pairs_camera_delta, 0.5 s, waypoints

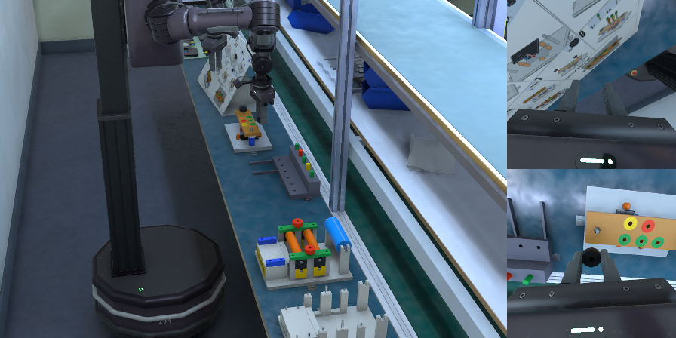R 28 -175 2664, 0 88 48, -36 -44 82, 28. L -150 -407 3008, 0 88 48, -48 42 -77, 37. Base. Camera 1238, 0 -88 -48

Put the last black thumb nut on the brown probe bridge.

R: position x=-15 y=-2 z=-2 rotation rx=-0.3 ry=-49.2 rz=-26.7 grip=-28 | L: position x=+0 y=+0 z=+0 | base forward=+0 left=+0 turn_left=+0.0
